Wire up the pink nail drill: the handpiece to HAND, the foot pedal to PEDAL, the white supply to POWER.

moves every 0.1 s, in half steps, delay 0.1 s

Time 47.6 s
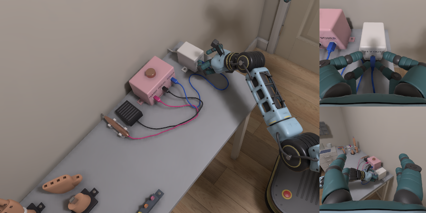C560 R564638424404509475475500597112t519434631i519566631m481566631r481434631e658696429 L509711415437556554565500576036t519526611i519474611m481489629r481512629e569693314

L485504511
hold
hold
hold
hold
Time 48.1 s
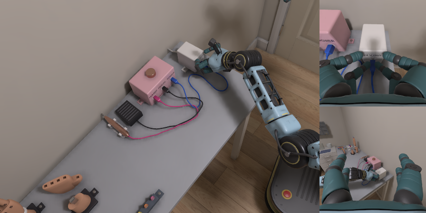C560 R564638424404509475475501597112t519434631i519566631m481566631r481434631e658696429 L507711416438557554565500576036t519526611i519474611m481489630r481512629e568691316

L498498500
L500498498
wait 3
Lm500505497r500495497
Lm500487499r500513499
Lm500489497r500511497
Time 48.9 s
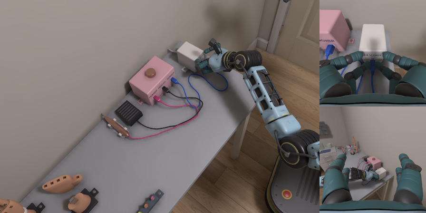C560 R563638424404510475475501597112t519434631i519566631m481566631r481434631e658696429 L507711416437556554565500576036t519526611i519474611m481487630r481512629e568692315

Lm500489497r500511497
Lm500495501r500505501
Lm500500503r500500503
Lm500503504r500497504
L501498496
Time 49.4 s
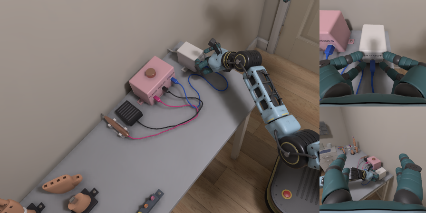C560 R563638424404510475475501597112t519434631i519566631m481566631r481434631e658696429 L507711416437556554565500576036t519526611i519474611m481477629r481523629e568692315

hold
hold
Lm500501500
hold
hold
L499498496
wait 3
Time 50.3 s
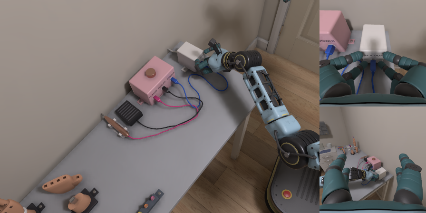C560 R563638424404510475475501597112t519434631i519566631m481566631r481434631e658696429 L507711416437556554565500576036t519526611i519474611m481480631r481520631e568692315

L508500492
L515502487
L521504482500502500500
L521506482
hold
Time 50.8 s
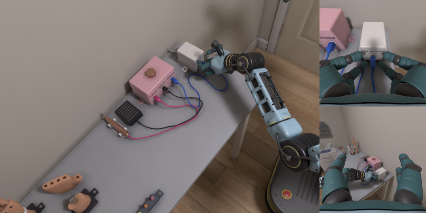C560 R563638424404510475475501597112t519434631i519566631m481566631r481434631e658696429 L509712414438556554566500575036t519526611i519474611m481480631r481520631e569693313

L508502494
hold
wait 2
Lm500517497r500483497
Lm500524490r500476490
Lm500523489r500477489
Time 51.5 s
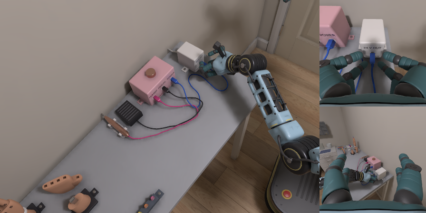C560 R563638424404510475475501597112t519434631i519566631m481566631r481434631e658696429 L510712413438556555566500575036t519526611i519474611m481483631r481517631e570695312

Lm500522487r500478487
Lm500522487r500478487
Lm500522487
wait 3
L496498501
L490498506
L488500509
L485500513e488486509
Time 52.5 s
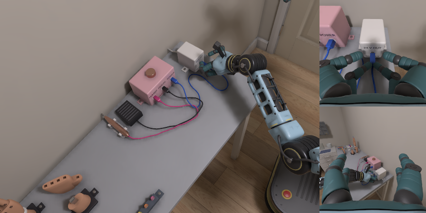C560 R564638424404509475475501597112t519434631i519566631m481566631r481434631e658696429 L510712413438556554566500575036t519526611i519474611m481491628r481509628e570694312

L480502514
L480504514
L485502513
hold
hold
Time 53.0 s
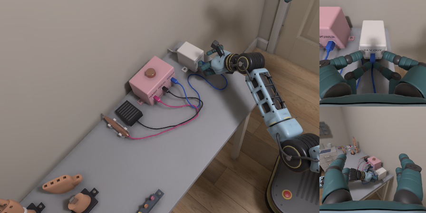C560 R564638423404509475475500597112t519434631i519566631m481566631r481434631e658696429 L509712414438557554566500575036t519526611i519474611m481491628r481508627e568692314

hold
L490502506
L498500501
L501500496
L506500493
L506498493
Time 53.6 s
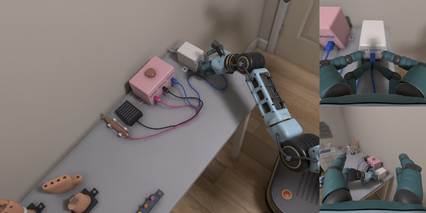C560 R563638424404510475475501597112t519434631i519566631m481566631r481434631e658696429 L509712414438557554566500575036t519526611i519474611m481491628r481508627e568693313

hold
hold
hold
hold
Lm500505497r500496497
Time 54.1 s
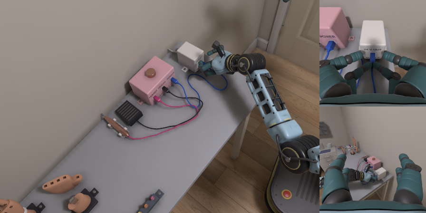C560 R563638424404510475475501597112t519434631i519566631m481566631r481434631e658696429 L510712414438556555566500575036t519526611i519474611m481491628r481508627e569694312

Lm500489498r500511498
Lm500490497r500510497
Lm500490497r500510497
Lm500492502r500508502
Lm500497504r500504505
Lm500500504r500499504
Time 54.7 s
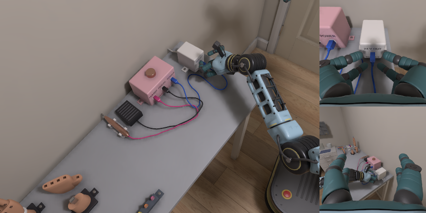C560 R563638424404510475475501597112t519434631i519566631m481566631r481434631e658696429 L510712413438556555566500575036t519526611i519474611m481480626r481519625e569694312

Lm500502503r500499504
hold
hold
L508490492t500512512i500484517m500477499r500523499
L516480483t500515518i500486518
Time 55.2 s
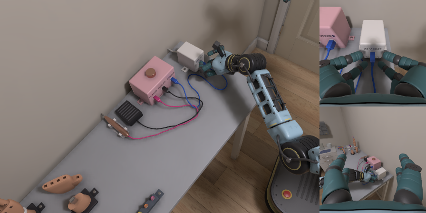C560 R563638424404510475475501597112t519434631i519566631m481566631r481434631e658696429 L510712414438556555566500575036t519526611i519474611m481480630r481520631e569694312

L527466473i500486515
L535454465t500507508
L543442459
L548434452t500501501e503512472
L553426449e500510475
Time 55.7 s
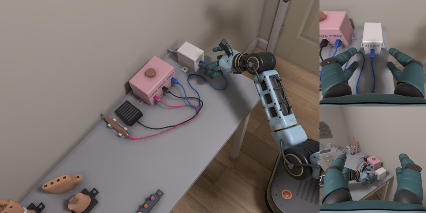C560 R563638424404509475475501597112t519434631i519566631m481566631r481434631e658696429 L516704408438556555566500575069t519543629i519457629m481458629r481542629e571697308

L556422447
L551426450500500500500
L546436455
L533452465
L524466475
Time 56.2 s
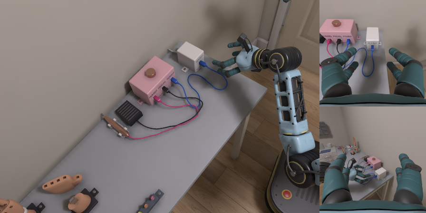C560 R563638424404509475475501597112t519434631i519566631m481566631r481434631e658696429 L528689398438556555566500575069t519543630i519457630m481457629r481543629e572699304

L511480486
L506490493
hold
hold
hold
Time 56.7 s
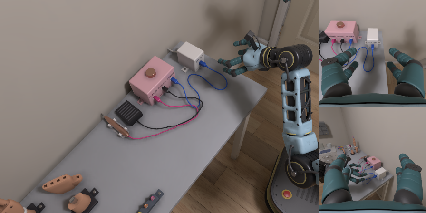C560 R563638424404510475475501597112t519434631i519566631m481566631r481434631e658696429 L531684395438556555566500575069t519543630i519457630m481457629r481543629e572699304

hold
hold
hold
hold
hold
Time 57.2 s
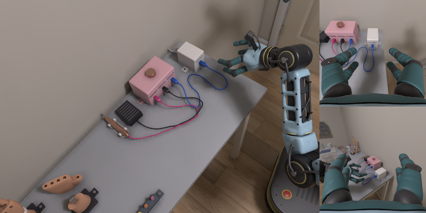C560 R563638424404510475475501597112t519434631i519566631m481566631r481434631e658696429 L531684395438556555566500575069t519543630i519457630m481457629r481543629e572699304

hold
hold
hold
hold
hold
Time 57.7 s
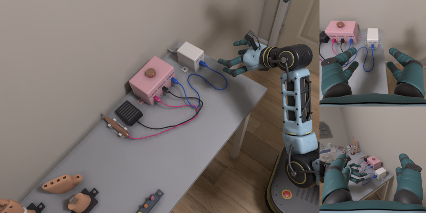C560 R563638424404510475475501597112t519434631i519566631m481566631r481434631e658696429 L531684395438556555566500575069t519543630i519457630m481457629r481543629e572699304

done
